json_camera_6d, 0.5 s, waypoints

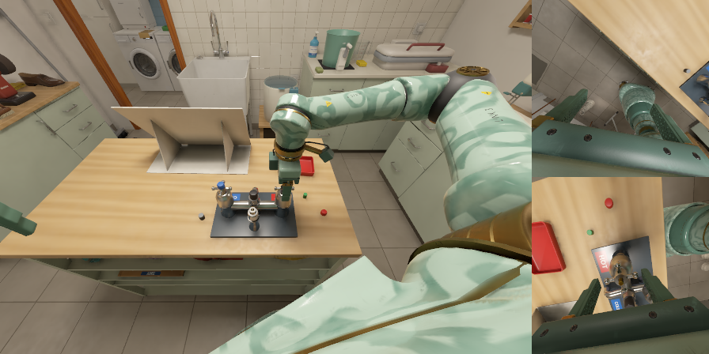R 53 24 502, 0 66 75, 0 75 -66, 71. L -430 98 258, 0 67 75, 89 -34 30, 110. Base. Head -27 48. Camera 539, 0 -67 -75
{"right": {"position": [0.053, 0.024, 0.502], "rotation": [1.000, 0.000, -0.001, 0.000, 0.748, -0.664], "gripper": 0.071}, "left": {"position": [-0.430, 0.098, 0.258], "rotation": [-0.453, -0.664, 0.595, 0.891, -0.338, 0.302], "gripper": 0.110}, "base": [0.000, 0.000, 0.000], "head": [-0.470, 0.842]}

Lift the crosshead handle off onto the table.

{"right": {"position": [0.053, 0.029, 0.507], "rotation": [1.000, 0.006, -0.007, -0.009, 0.748, -0.664], "gripper": 0.071}, "left": {"position": [-0.430, 0.098, 0.258], "rotation": [-0.453, -0.665, 0.594, 0.891, -0.338, 0.302], "gripper": 0.110}, "base": [0.000, 0.000, 0.000], "head": [-0.470, 0.842]}
